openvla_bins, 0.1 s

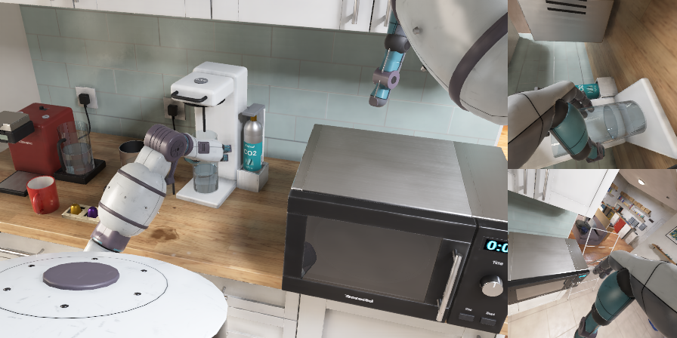R 217 -110 597, -2 86 50, 86 -24 44, 119, tips 21 -14 152, 30 130 154, 6 130 155. L -151 -38 1431, -17 8 98, -98 8 -17, 72, tips 20 -10 153, 30 -105 154, 5 -101 155. Camera 822, 2 -87 -50

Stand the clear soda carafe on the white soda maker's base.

128 128 128 128 128 128 255 128 128 128 128 128 128 128 128 128 129 131 122 128 128 128 167 128 131 128 128 125 128 128 124 128
